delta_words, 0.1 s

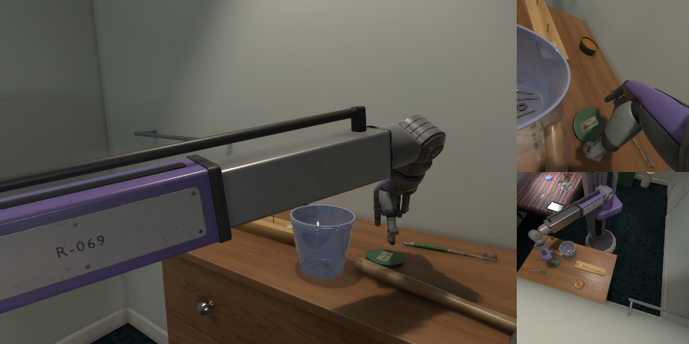R 263 289 706, -1 100 -5, 6 5 100, 55, tips 15 -3 122, 15 97 120, 6 36 87, -9 31 78, -18 32 70. Camera 1313, 0 22 98, 100 2 0

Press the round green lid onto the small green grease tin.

R right 1 down 11 tipaway 0 open 1t500500500i499500500m499500500r500500500l501500500
